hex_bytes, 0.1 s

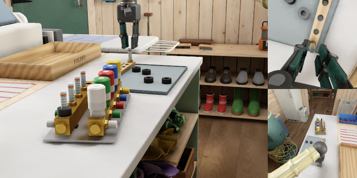R -21 251 1474, 1 100 -1, -95 1 31, 25. Camera 350, -1 28 96, 100 2 0

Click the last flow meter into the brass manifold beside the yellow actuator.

8087FB897800800800C81
